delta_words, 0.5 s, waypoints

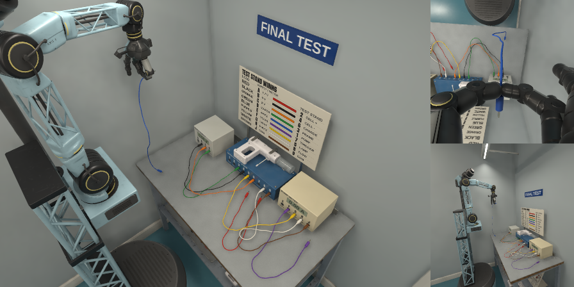R -339 677 1141, 0 100 0, -65 0 76, 0, tips 0 -13 158, 30 88 177, 0 7 160, -30 90 177. Camera 1326, -3 69 72, 100 4 0

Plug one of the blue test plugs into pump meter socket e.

R right 51 down 77 near 63 tipaway 1 tipleft 1t500508495i500486501m500487492r500489501
